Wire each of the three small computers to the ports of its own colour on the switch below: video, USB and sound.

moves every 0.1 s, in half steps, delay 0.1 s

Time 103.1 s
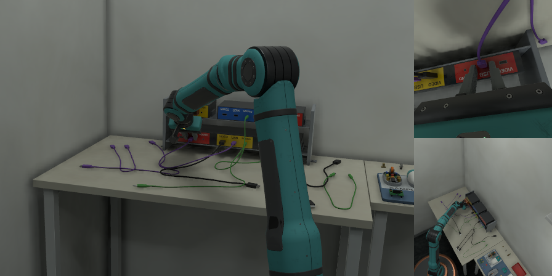C515 R491625730518565574403500523024

R471440412502496500500
R443440409500490500500
R411446429500480500500
R380458468500470500500
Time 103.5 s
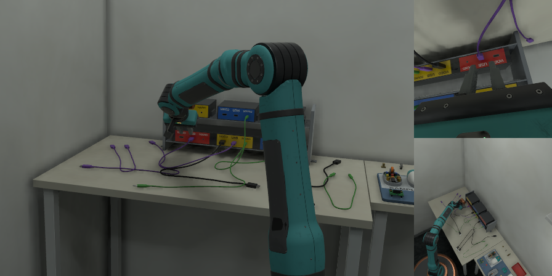C515 R485617717516564575402500521024

R358466504500462500500
R348472528500458500500
R343474541500456500500
R344478544500454502500
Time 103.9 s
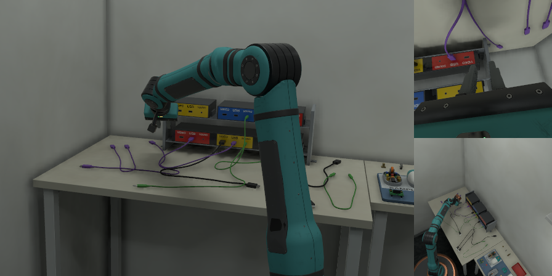C515 R464612718502564577400501502024

R350488547500456502500
R366504549500462502500
R391520546500468502500
R426532537
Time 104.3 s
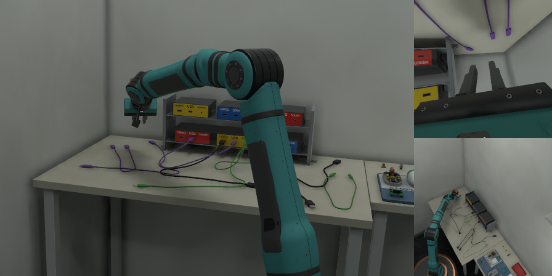C515 R441611725485565575402501480024

R459534528
hold
R494510507502498501500
hold
